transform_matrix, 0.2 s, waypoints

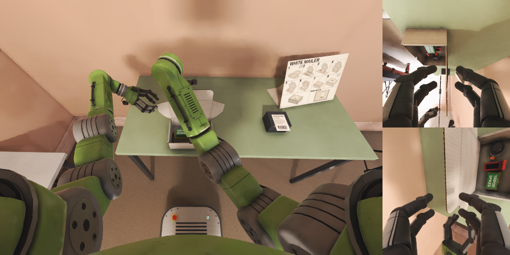R 626 70 322, 57 0 -82, -82 0 -57, 50, tips 18 -33 147, 18 33 147, -18 33 147, -18 -33 146. L 635 197 206, 1 -79 -62, 100 0 1, 36, tips 18 26 146, 18 -26 147, -18 -26 147, -18 26 147. Base. Head 0 57. Camera 105 2 809, 54 0 -84, 0 -100 0
right matrix: 0.001 -0.819 0.574 0.626 -1.000 -0.001 0.000 0.070 0.001 -0.574 -0.819 0.322; gripper: 0.050; thumb: 0.018 -0.033 0.147; index: 0.018 0.033 0.147; middle: -0.018 0.033 0.147; ring: -0.018 -0.033 0.146
left matrix: 0.008 1.000 0.011 0.635 0.619 0.004 -0.785 0.197 -0.785 0.013 -0.619 0.206; gripper: 0.036; thumb: 0.018 0.026 0.146; index: 0.018 -0.026 0.147; middle: -0.018 -0.026 0.147; ring: -0.018 0.026 0.147
base: 0.000 0.000 0.000
head: 0.000 0.999

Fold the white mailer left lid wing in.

right matrix: -0.001 -0.818 0.576 0.627 -1.000 0.003 0.002 0.070 -0.003 -0.576 -0.818 0.312; gripper: 0.038; thumb: 0.018 -0.027 0.147; index: 0.018 0.027 0.147; middle: -0.018 0.027 0.147; ring: -0.018 -0.027 0.146
left matrix: 0.002 1.000 0.022 0.636 0.616 0.016 -0.788 0.169 -0.788 0.016 -0.616 0.185; gripper: 0.025; thumb: 0.018 0.021 0.146; index: 0.018 -0.020 0.147; middle: -0.018 -0.018 0.147; ring: -0.018 0.020 0.147
